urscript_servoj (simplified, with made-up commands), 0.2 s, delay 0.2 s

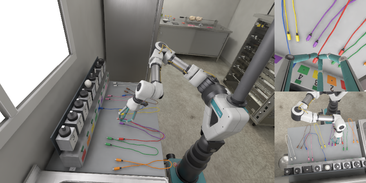R joints 118 35 -111 128 77 -76 14, 575 -63 87, 38 -4 -93, 14 99 1, 4, tips 0 -17 199, 3 -1 198, -5 3 200. Torso joints 278. Base. Camera 533 521 781, -4 -79 -61, -100 -2 9
servoj([2.0652, 0.6022, -1.9428, 2.2418, 1.3444, -1.3245, 0.2364])
rq_move(249)
set_thumb([0.000, -0.017, 0.199])
set_index([0.003, -0.001, 0.198])
set_middle([-0.005, 0.003, 0.200])
set_torso([0.278])
set_base([0.000, 0.000, 0.0000])

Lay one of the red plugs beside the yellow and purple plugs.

servoj([2.0461, 0.6940, -1.9927, 2.1884, 1.3115, -1.3175, 0.2146])
rq_move(248)
set_thumb([0.000, -0.011, 0.197])
set_index([-0.006, -0.004, 0.195])
set_middle([0.007, -0.004, 0.195])
set_torso([0.280])
